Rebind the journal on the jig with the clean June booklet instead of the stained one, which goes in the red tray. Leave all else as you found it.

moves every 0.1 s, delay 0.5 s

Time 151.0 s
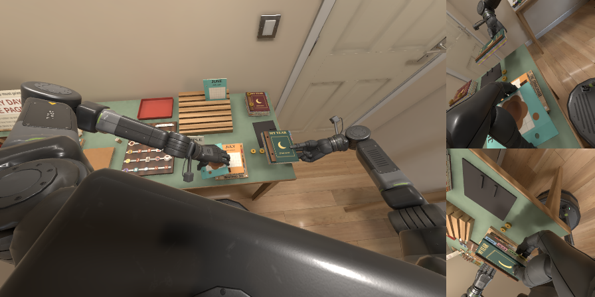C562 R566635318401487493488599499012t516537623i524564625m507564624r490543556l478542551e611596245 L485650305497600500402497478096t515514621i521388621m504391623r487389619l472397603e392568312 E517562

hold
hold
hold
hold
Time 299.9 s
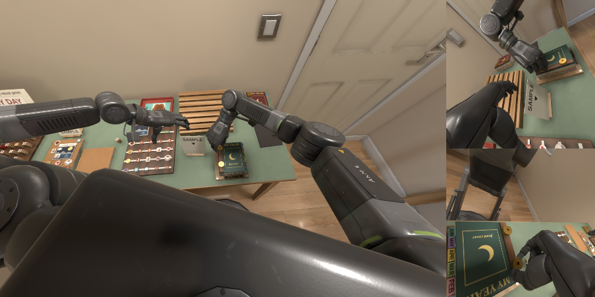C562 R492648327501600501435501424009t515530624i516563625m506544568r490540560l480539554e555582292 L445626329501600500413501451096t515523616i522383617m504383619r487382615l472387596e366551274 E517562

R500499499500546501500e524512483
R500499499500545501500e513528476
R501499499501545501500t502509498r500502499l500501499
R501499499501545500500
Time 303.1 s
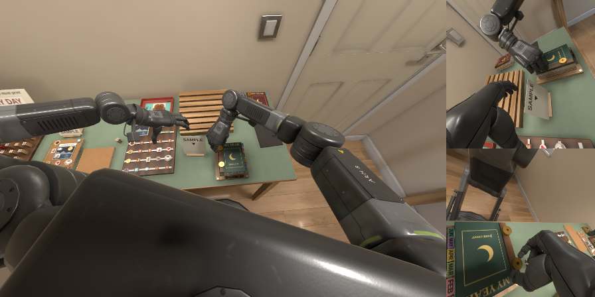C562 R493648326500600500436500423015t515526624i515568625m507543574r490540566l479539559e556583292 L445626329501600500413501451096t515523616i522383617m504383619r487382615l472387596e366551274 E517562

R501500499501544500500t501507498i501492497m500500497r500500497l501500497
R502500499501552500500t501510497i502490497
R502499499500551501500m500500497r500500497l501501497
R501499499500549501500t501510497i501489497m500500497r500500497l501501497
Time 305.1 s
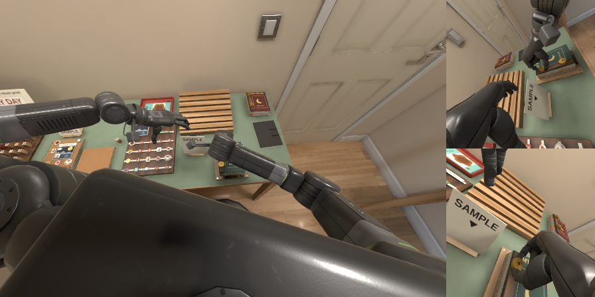C562 R493648327500600500506500600009t513530624i515564625m507544563r490542557l478542551e564611269 L445626329501600500413501451096t515523616i522383617m504383619r487382615l472387596e366551274 E517562

Rt500498500i500501500
Rt500498500i500502500
Rt500497500i500502500
Rt501494500i500506500m500499504r500499502l500499501
Rm500499506r500498506l500498505
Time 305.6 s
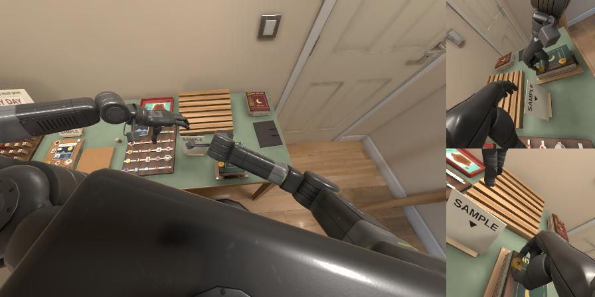C562 R492648327500600500506499600011t513529624i515565626m507545562r490542556l478542551e563611269 L445626329501600500413501451096t515523616i522383617m504383619r487382615l472387596e366551274 E517562

Rt502496500l500499504
Rm499500506l500499503
Rm499500505r500500502l500500502
Rm500499505r500500502
R501498500500499500500r500500502l501500502
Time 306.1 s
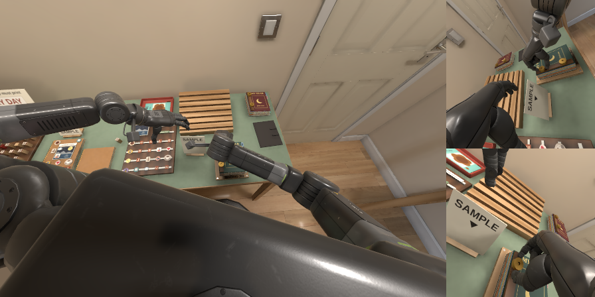C562 R492648326500600501506499600015t513526624i515567626m507545562r490542556l478542551e563611269 L445626329501600500413501451096t515523616i522383617m504383619r487382615l472387596e366551274 E517562

R501497500500496500500m500500502r500500502
R501495500500488500500r500500502l501500502
R501494499500475500500r500500502e523488507
R501493499499464500500e532481510
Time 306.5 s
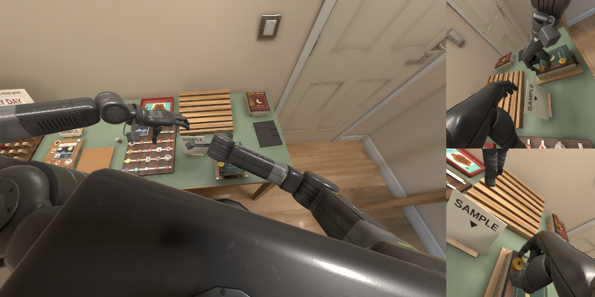C562 R492648326500600500506499600022t515521624i515573626m506544571r490540562l478540556e563611269 L445626329501600500413501451096t515523616i522383617m504383619r487382615l472387596e366551274 E517562

R502493500499455500500l500499501e535475512
R501494500500451501500e533471514
R501494500500450501500
R501494500499451501500
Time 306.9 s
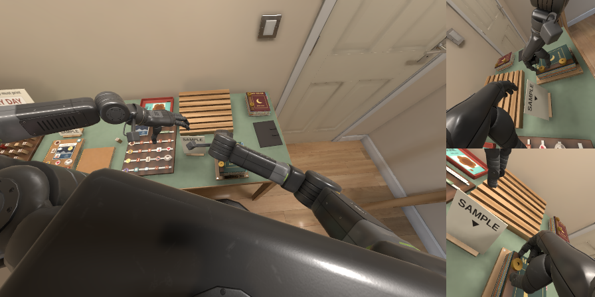C562 R492647327501600501499500600022t515521624i515573626m506543574r490540565l479540558e565610270 L445626329501600500413501451096t515523616i522383617m504383619r487382615l472387596e366551274 E517562

R501494500499453501500
R501495500500455501500
R500495500500456501500
R501495499499456500500
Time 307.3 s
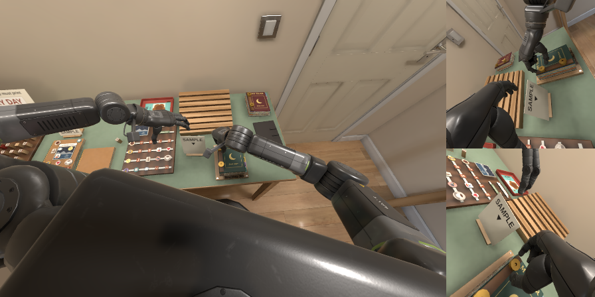C562 R492645326501600500442500582022t515521624i515573626m506544574r490540566l479539559e579601275 L445626329501600500413501451096t515523616i522383617m504383619r487382615l472387596e366551274 E517562

R500495499499465501500
R500496499500477501500
R501497499500489501500
R501498499500496500500
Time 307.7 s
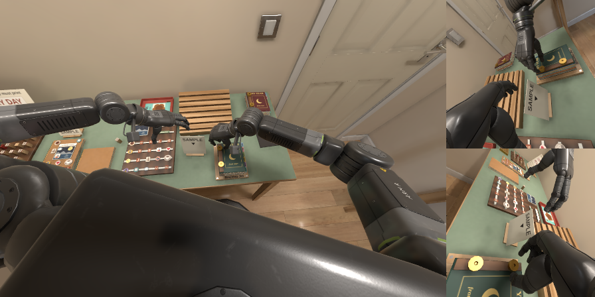C562 R492643326501600500404501528022t515521624i515573626m506544574r490540566l479539560e583588282 L445626329501600500413501451096t515523616i522383617m504383619r487382615l472387596e365551274 E517562

hold
hold
R501500499
Rt500497501i500504501m500500503
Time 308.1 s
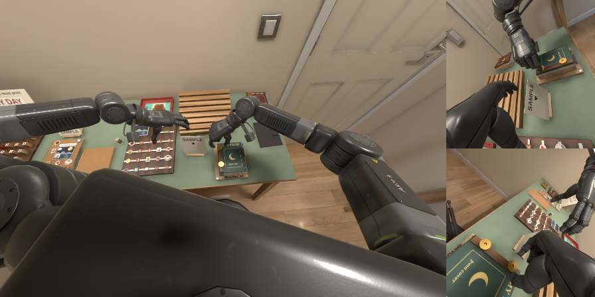C562 R492642326500600500402500482022t515521624i515573626m506544574r490540566l479539560e576585287 L445626329501600500413501451096t515523616i522383617m504383619r487382615l472387596e366551274 E517562

Rt500488502i502514502m499500518
Rt500476501i505525500m498519540
Rt500472498i504524498m499550546
Rt500479497i506519497m501560530
Ri505510498m502538510
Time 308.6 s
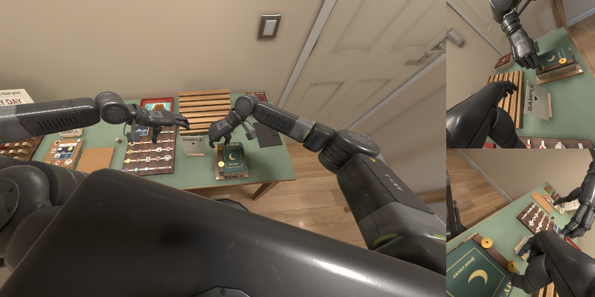C562 R492641326500600500403500475022t515521624i515573626m506544574r490540566l479539560e575585288 L445626329501600500413501451096t515523616i522383617m504383619r487382615l472387596e366551274 E517562

Rm502520500
hold
Rt500501501i500498501m500498500
R502499500500497500500t500507501i500493501m500489500
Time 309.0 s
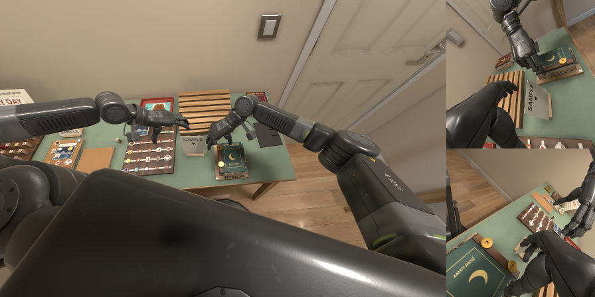C562 R492641326500600500403500475077t515495625i519599626m504575622r490540566l479539560e575585287 L445626329501600500413501451096t515523616i522383617m504383619r487382615l472387596e366551274 E517562

R502499500501495500500t500511501i500488501m500489500
R502499500501494500500t500514501i500488500m500489500
R501499500500494500500i500490500m500488500
R501500499500494500500i500490500m500488500
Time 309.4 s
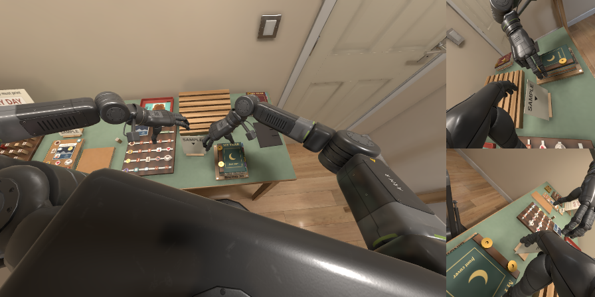C562 R492641326500600500403500475096t515488623i524605624m507605626r490540566l479539560e575585287 L445626329501600500413501451096t515523616i522383617m504383619r487382615l472387596e366551274 E517562

R500500499500494500500t500503499i500489500m500488500
R501500499500493500500t500508500i500490500m500488500
R500500499500493500500t500510500i500489500m500489500
R501501499500494500500t500509500i500495500m500494500
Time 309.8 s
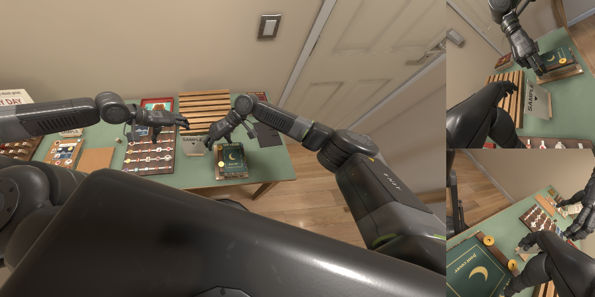C562 R493642327500600501405501469075t515502626i524591626m507591626r490540566l479539560e574585288 L445626329501600500413501451096t515523616i522383617m504383619r487382615l472387596e366551274 E517562

R501501499500494500500t500509500i500494500m500497500
R501501500500494500500t500510500i500496500
R500501500500493500500t500502499i500496499m500497499
R501501499500493500500t500501500i500498500m500500499
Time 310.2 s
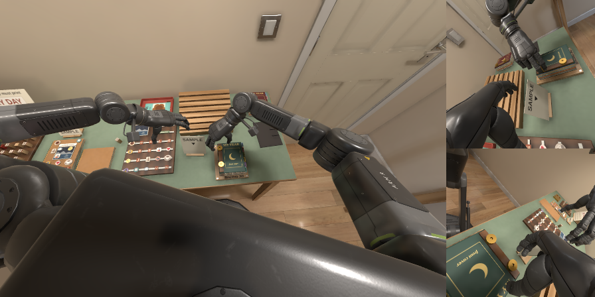C562 R493642327500600500408500460053t515509625i524579626m506575626r490540566l479539560e571584289 L445626329501600500413501451096t515523616i522383617m504383619r487382615l472387596e366551274 E517562

R501501499500494500500t500503500
R501502499500494500500m500501500
R501503499500494500500
R500503499500493500500
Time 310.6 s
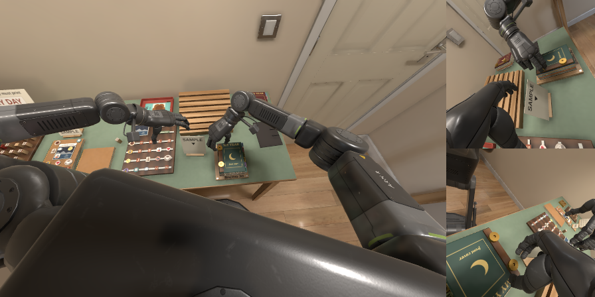C562 R493643327500600500412500452036t515520625i524571626m506570626r490540566l479539560e569584289 L445626329501600500413501451096t515523616i522383617m504383619r487382615l472387596e366551274 E517562

R500502499500493500500
R500502499500494500500
R501503499500494500500
R501503499500494500500
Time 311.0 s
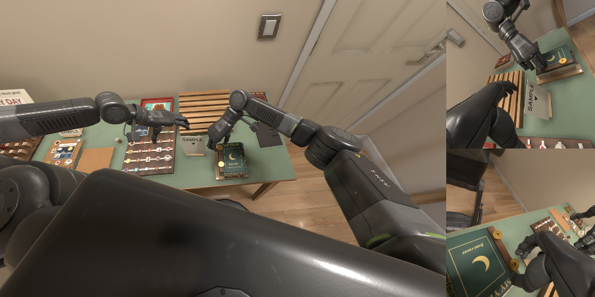C562 R493644327500600500417500444033t515523625i524570626m506570625r490540566l479539560e566584290 L445626329501600500413501451096t515523616i522383617m504383619r487382615l472387596e366551274 E517562

R501503499500494500500
R501503500501493500500
R500504499501494500500t500503500i500496500m500499501
R501503499500496500500t500506500i500494500m500493501
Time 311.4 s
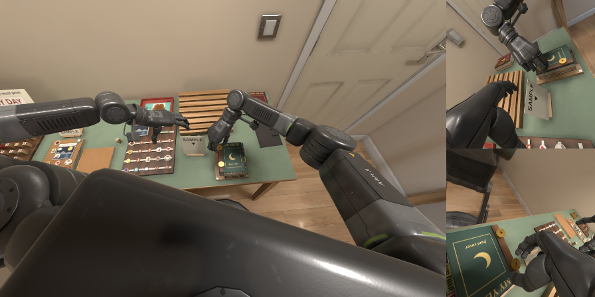C562 R493645327500600500422500437032t515523625i524570626m506570625r490540566l479539560e562584291 L445626329501600500413501451096t515523616i522383617m504383619r487382615l472387596e366551274 E517562

Ri500494499m500490500
R501499500500499500500t500506500i500493500m500494500
Rt500505500i500499500m500499500
Rt500503499i500499499m500497499
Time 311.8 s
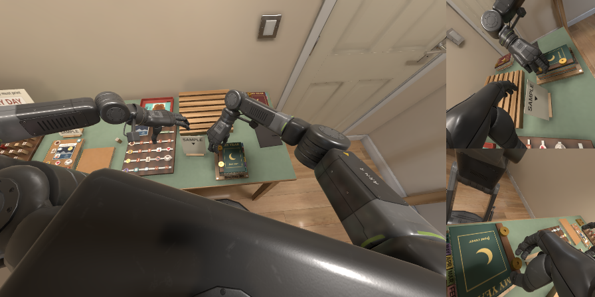C562 R493647327500600500428500430032t515523625i524570626m506570625r490540566l479539560e559584291 L445626329501600500413501451096t515523616i522383617m504383619r487382615l472387596e366551274 E517562

Rt501508497i499495498m499494497r500500498l500501498
Rt501511496i499493497m499491496r500500497l501500497
R501499499i499492498l501501497
R501498499500503500500t501513496i499491498m500491497r500500497l501501497
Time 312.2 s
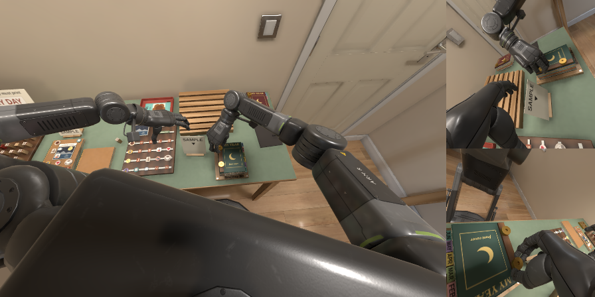C562 R493648327500600500431500427020t515530625i524564626m507564626r490540566l479539560e557584292 L445626329501600500413501451096t515523616i522383617m504383619r487382615l472387596e366551274 E517562

R501498499500508500500t501514496r500500497
R501498499500516501500t502515495r500500497l500500498
R502498499500526501500i498492497m500491496r500500497l500500498e529505493
R502498499500534500500l500500498
R502499499500536500500r500501497l500501498
R501499499500536501500
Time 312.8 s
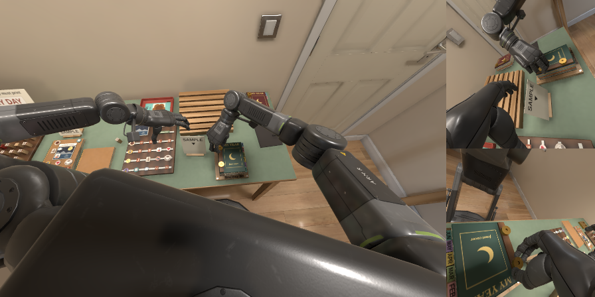C562 R493648327500600500430500428017t515531624i524564625m506563625r490540563l479540556e558584291 L445626329501600500413501451096t515523616i522383617m504383619r487382615l472387596e366551274 E517562

R501498499501536501500t505514496l500501498
R501498499500532500500t506515496r500501499
R501498499500523500500e514498495
R501498499500516500500
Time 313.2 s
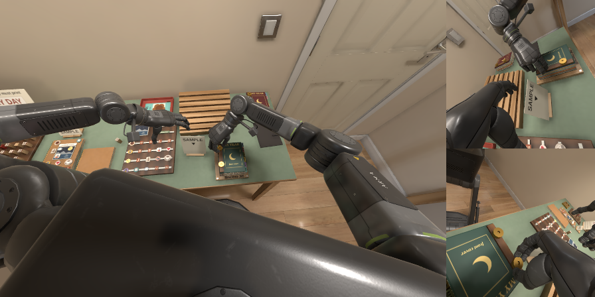C562 R493648326500600500411500455016t513532624i524563625m507563626r490540559l479540553e568586288 L445626329501600500413501451096t515523616i522383617m504383619r487382615l472387596e366551274 E517562

R501498499501513500500t508515495m499489496r499501499
R501498500500512501500
R501499499500499500500
hold
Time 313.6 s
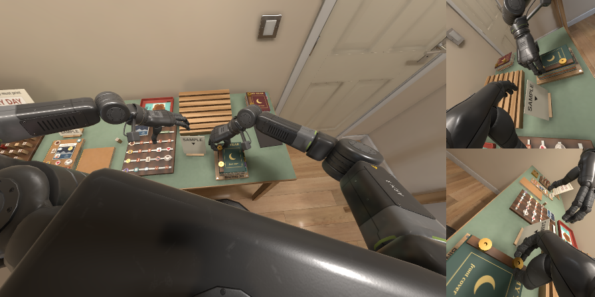C562 R493648326500600500400500498016t512532624i524563625m507563626r490541557l478541551e579589283 L445626329501600500413501451096t515523616i522383617m504383619r487382615l472387596e366551274 E517562

hold
hold
hold
Rt506513496i499494498m499492496r500501500
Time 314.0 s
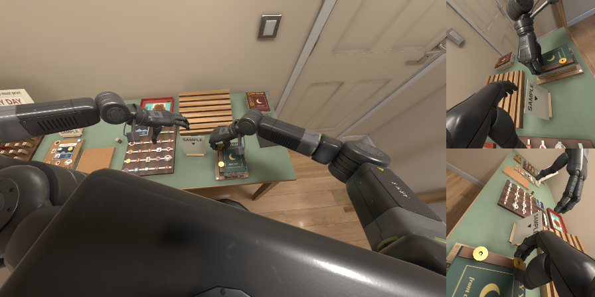C562 R493648326500600500403500523017t512531624i524562625m507564626r490542556l478541551e582589282 L445626329501600500413501451096t515523616i522383617m504383619r487382615l472387596e366551274 E517562

R501499499500500500500t502505499i500498500m500497499
Rt500499500i500501500m500501500r500499500
Rt500499500i500501500r500499500
Rt501498500i500502500m500501500
Rt501498500i500502500m500502500
Rt501495500i500505500m500506500r500500501l500500501
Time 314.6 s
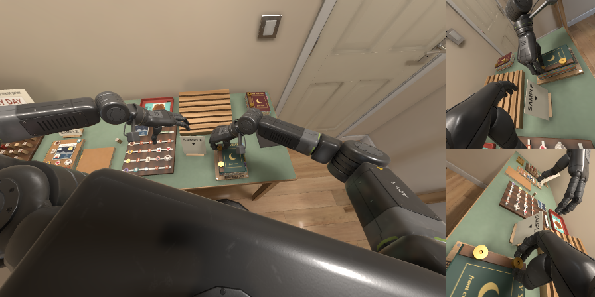C562 R493648326500600500402500518017t513531624i524563625m507563626r490543556l478541551e582589282 L445626329501600500413501451096t515523616i522383617m504383619r487382615l472387596e366551274 E517562

Rt501493500i500507500m500508499r500500503l500499503
Rm500506499r500499503
Rm500502499r500499507l501498505
Rl500499504
R501497499t501499500l500500503
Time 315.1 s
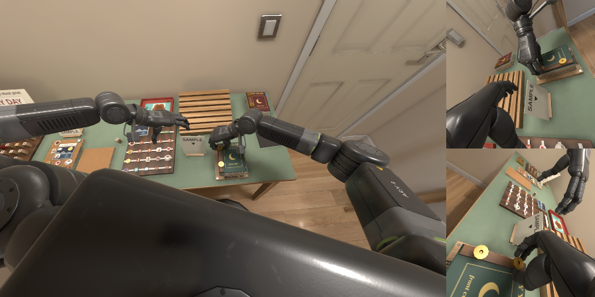C562 R493648326500600500402500518022t513529624i524565625m507566626r490542556l478541551e582589282 L445626329501600500413501451096t515523616i522383617m504383619r487382615l472387596e366551274 E517562

R501494498500499500500r500500502l500500502
R501489495500495500500r500500502l501500502
R501486490500490500500
R502487481500479500500
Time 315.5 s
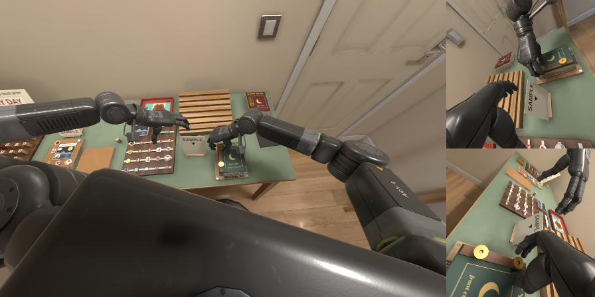C562 R493648326500600500402500518035t514522624i524572625m507573625r490541560l478540554e581589282 L445626329501600500413501451096t515523616i522383617m504383619r487382615l472387596e366551274 E517562

R504491471500468500500l500500501
R504495465500461500500
R504496463500459500500
R503497471499468500500
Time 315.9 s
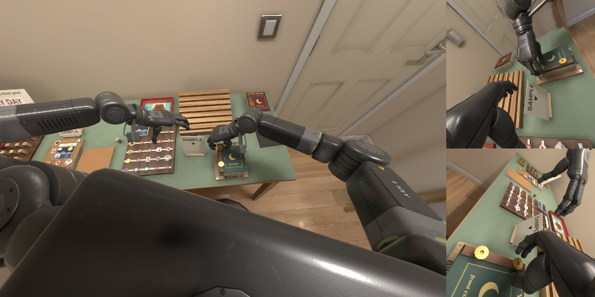C562 R493647326500600500401500517036t515521624i524572625m507573625r490541565l478539558e582588283 L445626329501600500413501451096t515523616i522383617m504383619r487382615l472387596e366551274 E517562

R502498481499479500500
R501499491499490500500
R501499496500496500500
hold
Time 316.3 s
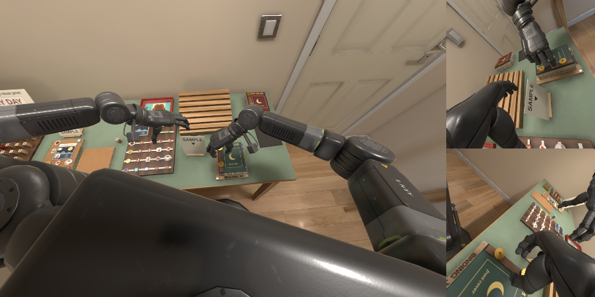C562 R494642317500600500402500482036t515521624i524572625m507573625r490541566l479539559e582586284 L445626329501600500413501451096t515523616i522383617m504383619r487382615l472387596e366551274 E517562

hold
R501503500500493500500t500501500i499498500m499498500
R500507501500485500500t500503500i499499500m499499500
R500510501499481500500t501508499i499496499m500497499r500500498l501500498e480498508
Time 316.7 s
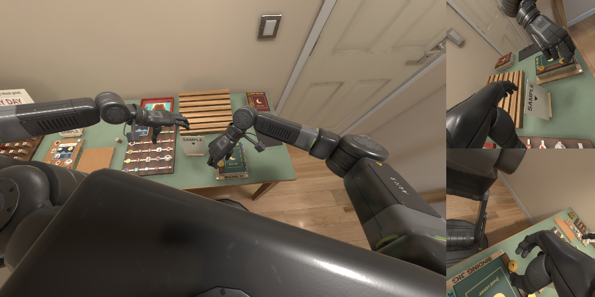C562 R494641306500600500417500444036t515521624i524572625m507573625r490541566l478539560e579586285 L445626329501600500413501451096t515523616i522383617m504383619r487382615l472387596e366551274 E517562

R500510501500481500500t500501500i500499500m500500501r500499500l501500500
R501509500500481500500t500505499i500497499m500497499r500500499l500500499
R501508499500482500500t499499501i501500501m500499501r500500501l500500501
R501505499500488500500t499505501i500495501m500494501
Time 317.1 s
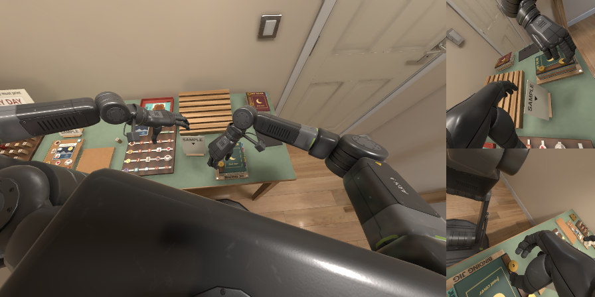C562 R494642307500600500420500440036t515521624i524572625m507572625r490541566l478539560e578586285 L445626329501600500413501451096t515523616i522383617m504383619r487382615l472387596e365551274 E517562

R501502499t500504501i500494501m500493501
Rt500505499i500497499m500497499r500500499
Rt501512497i499494498m500494497r500500497l500500497
Rt502517494i499492497m500492496l501500497
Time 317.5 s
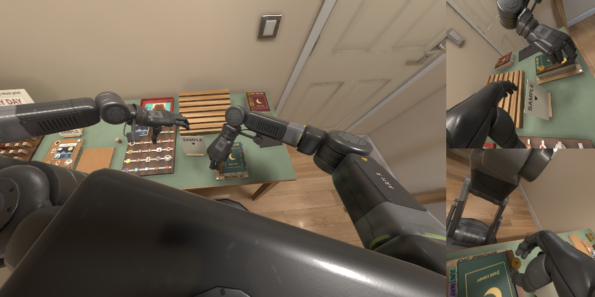C562 R494646307500600500439500421029t516526624i523569625m506570625r490540565l479539559e571586288 L445626329501600500413501451096t515523616i522383617m504383619r487382615l472387596e366551274 E517562

Rt502515495r500500497
Rr500500497l501501498
Rl500500498
Rr500500497l500500498
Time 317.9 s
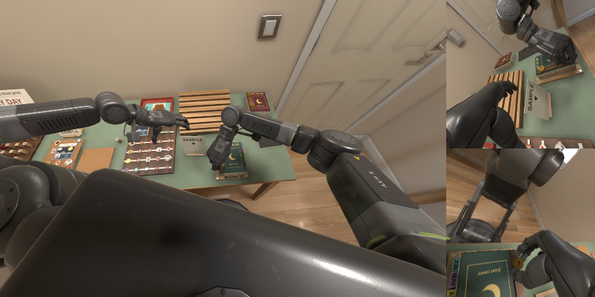C562 R495648307500600500448500415020t515530624i524565626m506565626r490540566l479539559e568586289 L445626329501600500413501451096t515523616i522383617m504383619r487382615l472387596e366551274 E517562

R501497498r500500497l500500498
hold
Rr500501497l500501498
hold
hold
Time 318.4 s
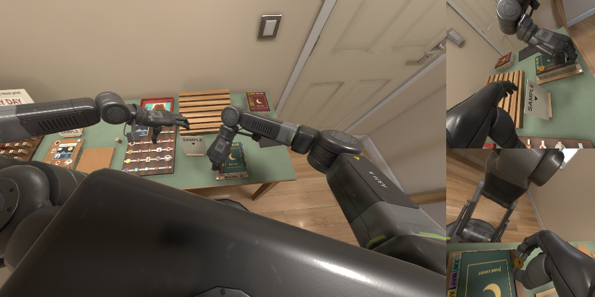C562 R495648307500600500447500415017t515532623i524564625m506564625r490540561l479540555e568586289 L445626329501600500413501451096t515523616i522383617m504383619r487382615l472387596e366551274 E517562

R500497499500506500500r500501499l500501499
R500497499500513500500
R500497499501523500500
R501498498501531500500r499501499e526503490
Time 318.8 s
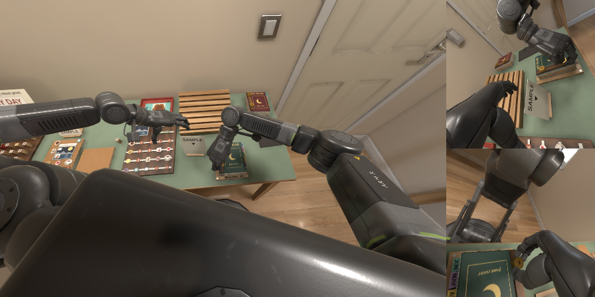C562 R495648307500600500447500415017t515532624i524564625m506564625r490540558l479540553e568586289 L445626329501600500413501451096t515523616i522383617m504383619r487382615l472387596e366551274 E517562

R501498498500535500500
R501498499500535501500
R501497499500536501500
R501497499500534500500t505515496r500501500
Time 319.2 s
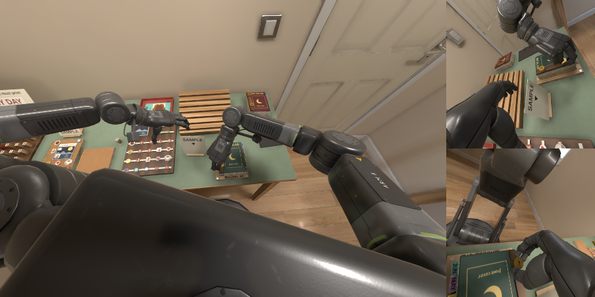C562 R495648307500600500440500420017t515532624i524564625m506564625r490542557l478541552e570587288 L445626329501600500413501451096t515523616i522383617m504383619r487382615l472387596e366551274 E517562

R500498499500526500500
R500498499500518500500
R501498499500513501500
R501498499500512500500t507515495e506500497
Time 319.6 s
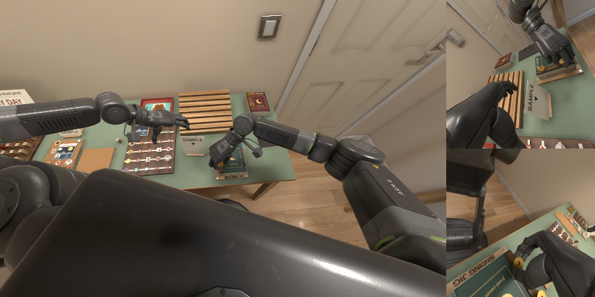C562 R494648307500600500410500455017t513532623i524564625m507564625r490542556l478542551e581589283 L445626329501600500413501451096t515523616i522383617m504383619r487382615l472387596e366551274 E517562

R500498499500512500500
R501498499500512500500
R501498499500512500500t508516495
R501498499501512500500
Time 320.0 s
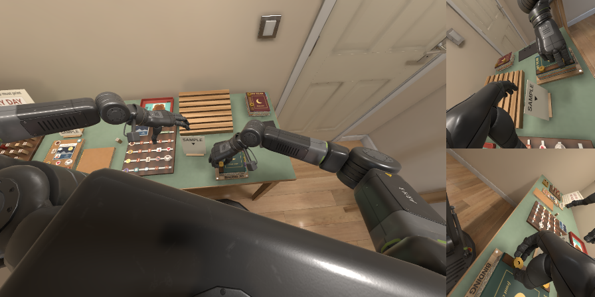C562 R494648307500600500400500492017t512532624i524563625m507564625r490543556l478542551e587590278 L445626329501600500413501451096t515523616i522383617m504383619r487382615l472387596e365551274 E517562

R501498500501512500500
R501498500500512500500
R501498500500512500500
R501499501500512500500
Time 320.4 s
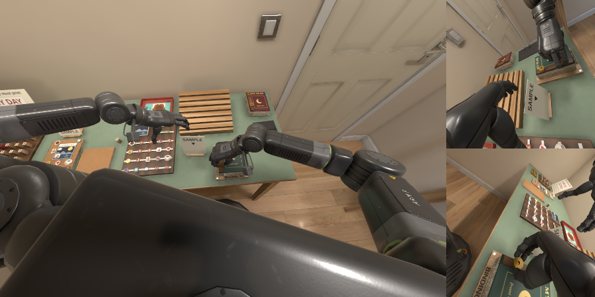C562 R494648306500600500400500507017t512532624i524563625m507564625r490543556l478542551e590591276 L445626329501600500413501451096t515523616i522383617m504383619r487382615l472387596e365551274 E517562

R501499500500513500500m499490497
R501499500501513500500
R501499500500499500500
hold
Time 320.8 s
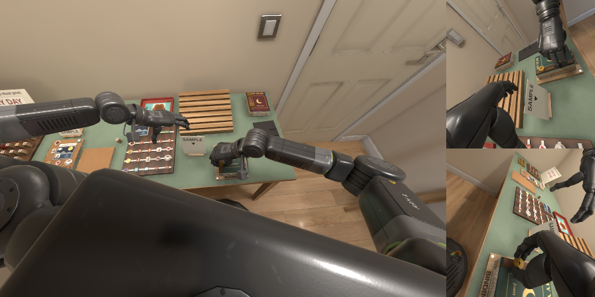C562 R494648306500600500403500526016t516533624i524562624m507565625r490543556l478542551e591593274 L445626329501600500413501451096t515523616i522383617m504383619r487382615l472387596e366551274 E517562

hold
hold
hold
Rt502512496i499496499m499492496
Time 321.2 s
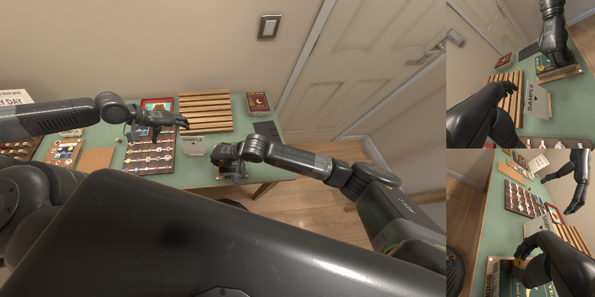C562 R494648306500600500410500543016t515533624i524562624m507566626r490543556l478542551e590597271 L445626329501600500413501451096t515523616i522383617m504383619r487382615l472387596e366551274 E517562

Rt501505499i500499500m500496499
Rt500499500i500501500m500501500
hold
Rt500499500i500502500m500502500
Rt500498500i500502500m500502500
Rt500495500i500504500m500504500
Rt500492500i500508500m500505499r500500503l500498504
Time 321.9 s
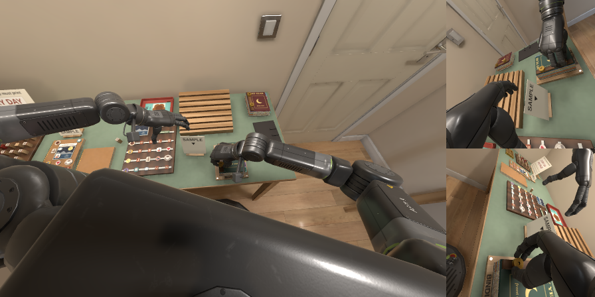C562 R494648306500600500407500538017t516532624i524562625m506565625r490543556l478542551e591596272 L445626329501600500413501451096t515523616i522383617m504383619r487382615l472387596e366551274 E517562

Rr500499504l500499503
Rt499495500i500504501m500502500r500498507l501497504
Rr500499504l501499504
R501497499r500500503l501499504
R501494499t500498500i499501500m500501500r500500502
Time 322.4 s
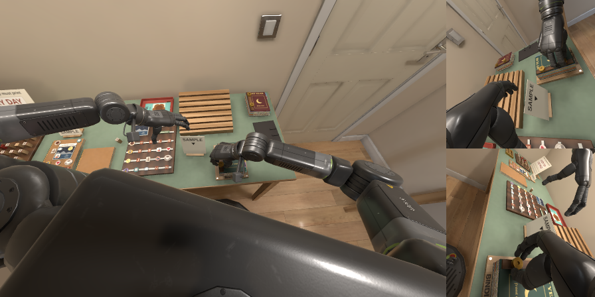C562 R494647306500600500407500538024t516529624i524566625m507569626r490543556l478542551e591596272 L445626329501600500413501451096t515523616i522383617m504383619r487382615l472387596e365551274 E517562

R505488502500501500500t500493500i499507500m500507500r500500502
R510483505500503500500t500488500i500512500m500512500l500500501
R519479512500508500500t500484500i500516500m500516500r500499501
R529477518500511500500t500484500i500515500m500515500r500499501
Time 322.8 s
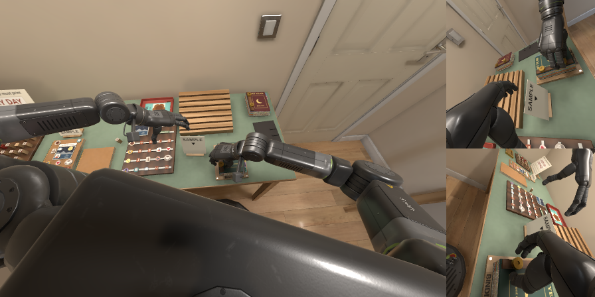C562 R494647306500600500407500538036t515522624i524573626m507573625r490541562l479539556e591596272 L445626329501600500413501451096t515523616i522383617m504383619r487382615l472387596e365551274 E517562

R537476522500514500500
R539477523500515500500
R540477524500515500500
R541477525500516500500
